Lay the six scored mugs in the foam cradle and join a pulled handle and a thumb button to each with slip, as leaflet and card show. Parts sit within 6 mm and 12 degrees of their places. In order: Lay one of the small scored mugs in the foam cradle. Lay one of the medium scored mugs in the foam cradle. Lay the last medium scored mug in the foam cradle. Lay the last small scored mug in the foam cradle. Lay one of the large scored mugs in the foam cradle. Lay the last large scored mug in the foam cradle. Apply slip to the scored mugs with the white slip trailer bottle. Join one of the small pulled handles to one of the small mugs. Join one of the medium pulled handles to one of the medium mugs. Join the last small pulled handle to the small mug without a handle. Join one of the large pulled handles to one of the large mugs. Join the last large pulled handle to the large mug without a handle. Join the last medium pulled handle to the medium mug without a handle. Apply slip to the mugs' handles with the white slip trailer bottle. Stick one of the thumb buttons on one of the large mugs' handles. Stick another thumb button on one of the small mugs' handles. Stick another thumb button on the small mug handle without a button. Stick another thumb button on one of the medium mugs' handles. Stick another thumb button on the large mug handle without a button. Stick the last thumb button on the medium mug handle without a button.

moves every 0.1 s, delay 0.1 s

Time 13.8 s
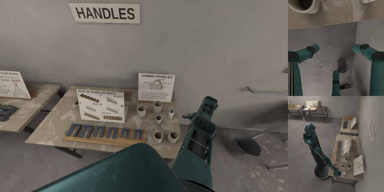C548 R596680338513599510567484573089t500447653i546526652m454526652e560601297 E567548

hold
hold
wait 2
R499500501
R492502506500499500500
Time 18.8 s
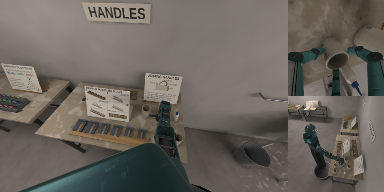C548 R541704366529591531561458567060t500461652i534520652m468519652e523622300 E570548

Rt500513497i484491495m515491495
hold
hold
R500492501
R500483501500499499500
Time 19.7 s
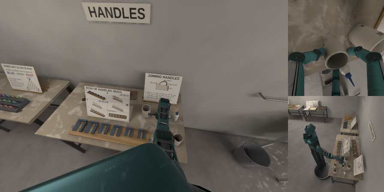C548 R541695366533589533554454570057t500464652i533519652m469518652e520627295 E570548

R492495493498483478500
R492495494499483478500i484492495m515492495
R492494494499483478500i484492495m515492495
R491492493499483478500i484493495m515493495
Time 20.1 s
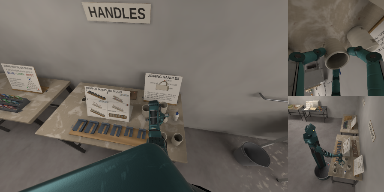C548 R538691363550577541519444581057t500464652i533519652m469518652e512633288 E570548

R491490492499483478500i484493495m515493495
R492488491499483478500i484493495m515493495
R492488490499483478500i484493495m515493495
R492488489499484478500i484493495m515493495
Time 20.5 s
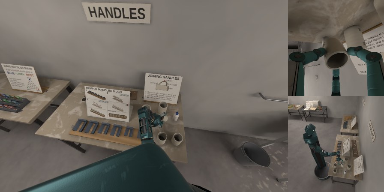C548 R535686361559559554479446582057t500464652i533519652m469518652e505639278 E570548

R492488489499484479500i484493495m515493495
R493488490499485481500i484493495m515493495
R494489491499487483500i484494495m515493495
R494490493499489485500i483494495m516493495
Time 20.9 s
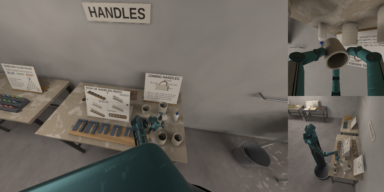C548 R532680356560542568445460573057t500464652i533519652m469518652e503644266 E570548

R495492494499491487500i483494495m516494495
R496494495500493490500i483494495m516494495
R498497497500496495500i483494495m516494495
Ri483494495m516494495
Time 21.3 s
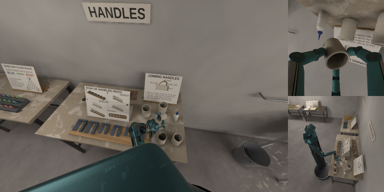C548 R529676354556532576428474564057t500464652i533519652m469518652e504647259 E570548

Ri483494495m516494495
Ri483495495m516494495
Ri483495495m516494495 B500500501
Ri483495495m516494495 B498500511
R500499499i483495495m516494495 B495500528
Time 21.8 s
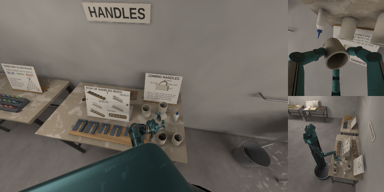C548 R529676354556531577427475563057t500464652i533519652m469518652e504647258 E570548

R498499499500500499500i483495495m516494495 B493500545
Rt500509497i483495495m516494495 B491500554
Ri483495495m516494495 B491500554
Ri483495495m516494495 B493500545
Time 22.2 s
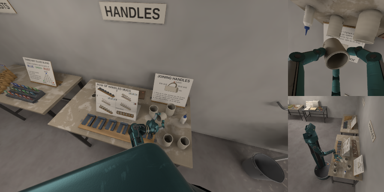C548 R529676354556531577427475563057t500464652i533519652m469518652e504647258 E570548

Ri483495495m516494495 B496500528
R503500500i483495496m517494495
Ri482495496m517494495
R502500500i482495496m517494495
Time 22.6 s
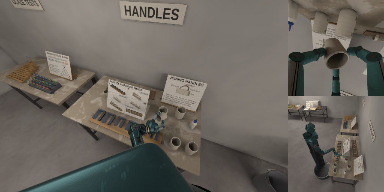C548 R529676354556531577427475563057t500464652i533519652m469518652e504647258 E570548

Ri482495495m517495495
Ri482495495m517495495
Ri482495495m517495495
Ri482495495m517495495
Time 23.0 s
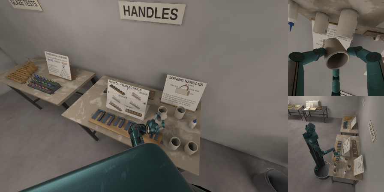C548 R529676354556531577427475563057t500464652i533519652m469518652e504647258 E570548

Ri482495495m517495495
Ri482495495m517495495
Ri482495495m517495495
R499500499499499498500i482496495m517495495
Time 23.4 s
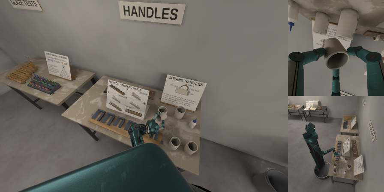C548 R529676354556531577427475563057t500464652i533519652m469518652e504647258 E570548

R499502496497497495500t500508498i482496495m517495495
R498505492494494491500i481496495m517495495
R497507489492491486500i481496495m517495495
R496508487490489482500i481496495m518495495
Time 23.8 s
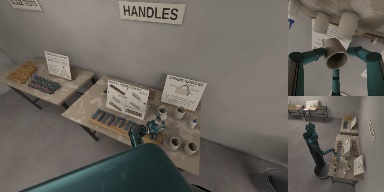C548 R529677352555531578422484561057t500463652i533519652m469518652e504647256 E570548

R495509486488487480500i481496495m518495495
R494510485486486479500i481496495m518495495
R495511484486487478500i481496495m517495495
R495511484487487478500i481496495m517495495
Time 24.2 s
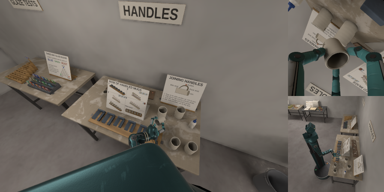C548 R526681346548531582412518544057t500463652i533519652m469518652e506649248 E570548

R495512485487487478500i481496495m517495495
R495513485487487477500i481496495m517495495
R494513485487487477500i481496495m517495495
R493511485487487478500i481496495m517495495
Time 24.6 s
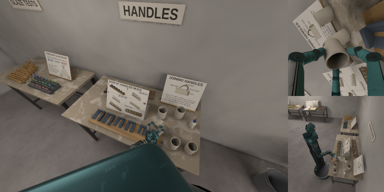C548 R524687340542533584419555519057t500463652i533519652m469518652e509650240 E570548

R492509484487487479500i481496495m517495495
R492509484487487479500i481496495m517496495
R492507484487487479500i481496494m517496494
R493506485488487479500i481496494m518496494
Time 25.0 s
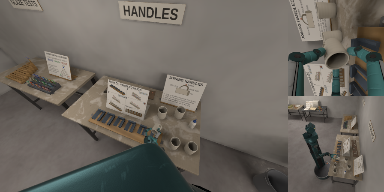C548 R520692333537537585441580491057t500463652i533519652m469518652e513649232 E570548

R494507486490488480500t500507498i481497495m517496495
R496508488491491483500i482497495m516496495
R497509490493493486500i482497495m517496495
R498511493495494489500i481497495m517496495
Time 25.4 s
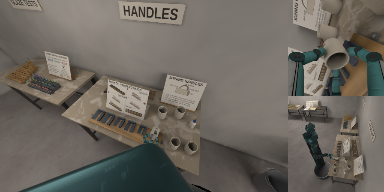C548 R517695327534541584470590468057t500463652i533519652m469518652e517648225 E570548

R499514497496495492500i481497495m517496495
R500513499498497496500i481497495m517496495
Ri481497495m517496495
Ri481497495m517496495
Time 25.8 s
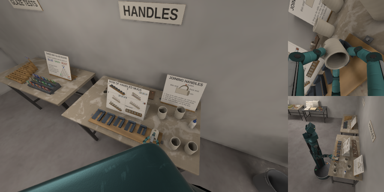C548 R517700325534542584484591461057t500463652i533519652m469518652e517648225 E570548

R500499500500500500500i481497495m517496495
R500500500i481497495m517497495
R500502500502500500500i481497495m517497495
R500506500505501501500i481497495m517497495
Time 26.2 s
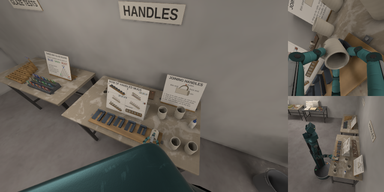C548 R517701325533542584484591461057t500464652i533519652m469518652e517648225 E570548

R500509500508501502500i481497495m517497495
R499510501509500502500i481497495m517497495
R499510501508500501500i481497495m518497495
R500508501i481496495m518497495
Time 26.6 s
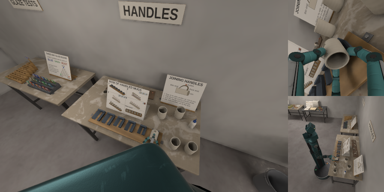C548 R517705325533533589482594472057t500464652i533519652m469518652e513649233 E570548

R501506501i481497495m517497495
R501504501i481497495m517497495
R500503500i481497495m518497495
R500502500i481496495m518497495
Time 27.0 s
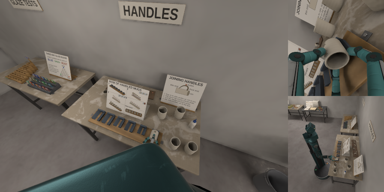C548 R517707326533531589482595474057t500464652i533519652m469518652e510650239 E570548

R500501500i481496495m518497495
Ri481496495m517497495
Ri481497495m517497495
Ri481496495m518497495
Ri481496495m518497495
Rt500504499i489497497m511498497
Rt500501500i498500500m502500500
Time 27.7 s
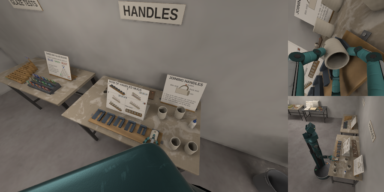C548 R517708326533531589482595474058t500463652i533519652m468518652e509650240 E570548

Rt500499500i501500500m499500500
Rt500498500i501501500m499501500
R500500500t500498500i501501500m499501500
Rt500497500i502501500m498501500
Rt500493500i506503500m493504500
Ri507504500
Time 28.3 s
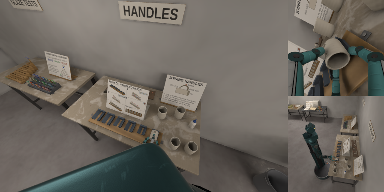C548 R517708326533531589482595474064t500460652i536521652m466520652e509650240 E570548

Rt500495500i504502500
hold
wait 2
R500500499
R498500495
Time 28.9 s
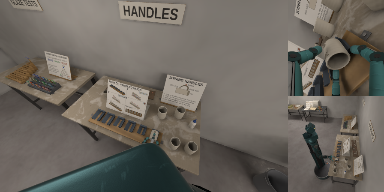C548 R517708326533531589482595474076t500454652i541523652m460523652e509650240 E570548

R496499490
R495497486
R494494483
R493491482
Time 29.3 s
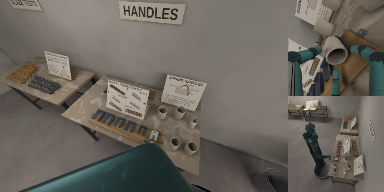C548 R515707321533531589482595474076t500454652i541523652m460523652e511650237 E570548

R494490484
R496490489
R498493494
R499497498
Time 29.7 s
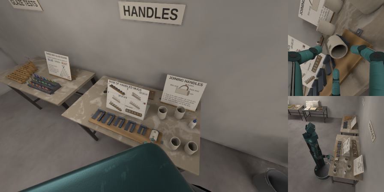C548 R512703315533531589482595474076t500454652i541523652m460523652e517649231 E570548

hold
hold
R501496499499501501500t500495500i504502500m496502500
R502493499496503503500t500489500i508505500m491505500
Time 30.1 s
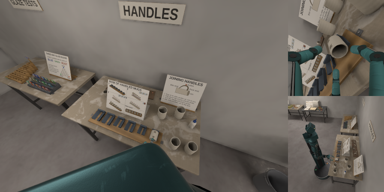C548 R513702314533531589481595474076t500454652i541523652m460523652e518649230 E570548

R505495503490505506500t500489500i509505500m490506500
R508497509485507510500
R509496516482507516500
R508492521481507519500
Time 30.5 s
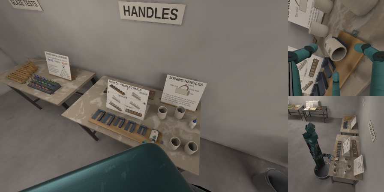C548 R515701317536551578467585460097t500443652i549528652m450529652e522648224 E570548

R509484522484507518500
R512478522487508516500
R516481517486510513500
R518488509484511509500
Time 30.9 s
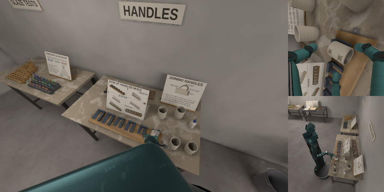C548 R520694326527576559441562447099t500442652i550529652m450529652e517648221 E570548

R519493502481511509500
R522495497479510510500
R530493495479510513500
R538491495480511516500
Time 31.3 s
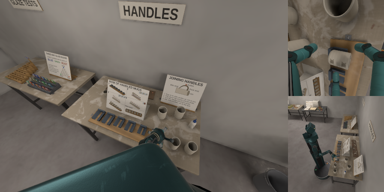C548 R529692325520593531425535444099t500442652i550529652m450529652e512649231 E570548

R543491495480510517500
R543492495481507518500
R538492494483505518500
R533491493485503517500
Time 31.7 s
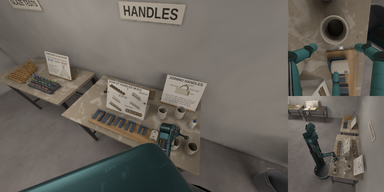C548 R547688322496600501413497450099t500442652i550529652m450529652e514649250 E570548

R528492493488501515500
R523494493491500512500
R516500493494499509500
R510506495497499506500
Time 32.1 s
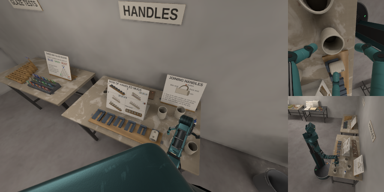C548 R557685319474595485417470454099t500442652i550529652m450529652e525644264 E570548

R504506498
R501502499
R500500500500500500500
R500500500
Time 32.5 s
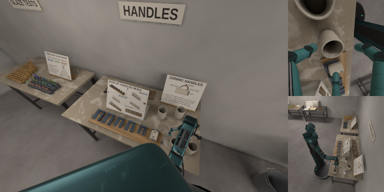C548 R559687318470594483418466454099t500442652i550529652m450529652e528643265 E570548

hold
R500499500500501500500
R500496502500505500500
R500492504501510501500
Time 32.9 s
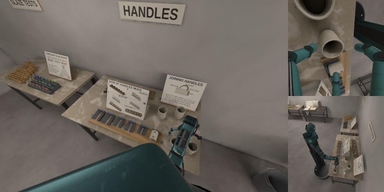C548 R559687318470594484418465455099t500442652i550529652m450529652e528643265 E570548

R501492506502516501500
R502493508503521501500
R502495510503525502500
R504496511504527502500
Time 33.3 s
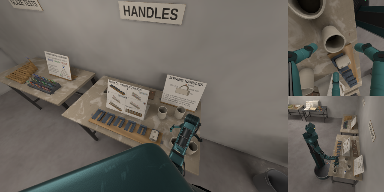C548 R559683321465594496409465477099t500442652i550529652m450529652e529643266 E570548

R506497512504528501500
R507497512504528501500
R508498513504528500500
R509499513505528500500
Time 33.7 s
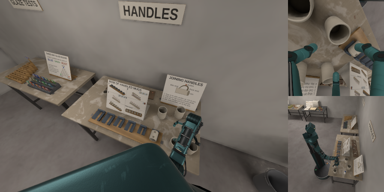C548 R562682327466593517408464515099t500442652i550529652m450529652e530642268 E570548

R510499512505528500500
R512500511505528500500
R513500511505528500500
R513501510505528499500
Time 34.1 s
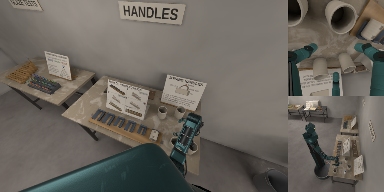C548 R567682333478591536422461550099t500442652i550529652m450529652e531641268 E570548

R512501509505528499500
R511502508505528500500
R511503508505528500500
R509504507505528499500
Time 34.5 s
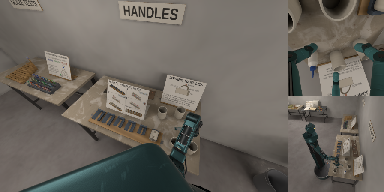C548 R573682337497587549450457575099t500442652i550529652m450529652e531641269 E570548

R507505506505528499500
R505506505506528500500
R503506505506528501500
R501506504506528501500
